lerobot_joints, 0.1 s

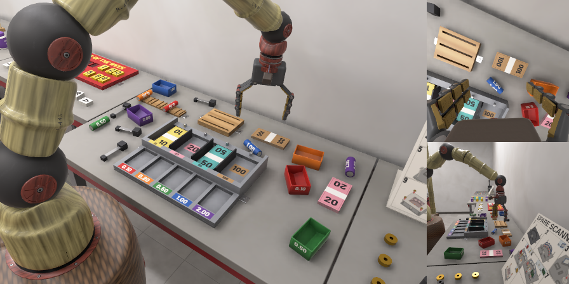R joints -12 25 23 76 1 57 -38, 673 140 103, -1 1 -100, 77 -64 -1, 130. Torso joints 187. Base. Camera 92 -507 630, 43 68 -60, 86 -51 4
{"j1.pos": -12.0, "j2.pos": 24.5, "j3.pos": 22.7, "j4.pos": 75.8, "j5.pos": 0.6, "j6.pos": 57.1, "j7.pos": -38.4, "grip.pos": 99, "t1.pos": 187.2, "forward.pos": 0.0, "left.pos": 0.0, "turn_left.pos": 0.0}

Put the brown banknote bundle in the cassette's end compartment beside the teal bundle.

{"j1.pos": -11.3, "j2.pos": 32.6, "j3.pos": 20.5, "j4.pos": 67.8, "j5.pos": 0.5, "j6.pos": 58.5, "j7.pos": -22.1, "grip.pos": 99, "t1.pos": 187.2, "forward.pos": 0.1, "left.pos": 0.1, "turn_left.pos": 0.0}
